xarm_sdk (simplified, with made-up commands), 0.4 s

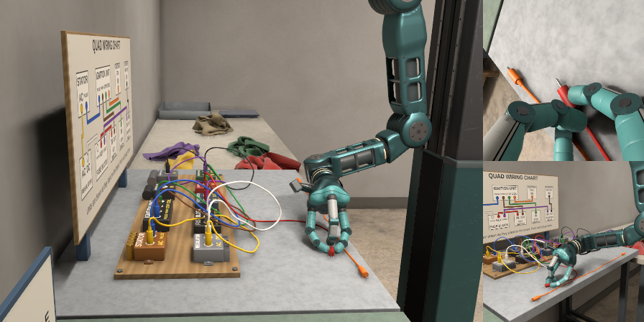R 260 236 898, 5 71 -70, -5 -70 -71, 11, tips 0 15 130, 12 7 151, -11 6 152. Base. Camera 551 1150 1310, -10 -97 -24, -100 9 3
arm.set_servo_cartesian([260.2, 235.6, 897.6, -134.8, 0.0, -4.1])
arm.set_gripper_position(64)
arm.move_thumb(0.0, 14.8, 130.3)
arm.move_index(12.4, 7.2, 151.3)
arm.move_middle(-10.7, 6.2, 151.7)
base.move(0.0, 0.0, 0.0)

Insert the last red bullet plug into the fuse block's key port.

arm.set_servo_cartesian([260.8, 230.1, 916.1, -134.4, 0.4, -1.5])
arm.set_gripper_position(0)
arm.move_thumb(0.0, 14.6, 131.2)
arm.move_index(-5.1, -3.0, 140.5)
arm.move_middle(5.7, -2.3, 141.0)
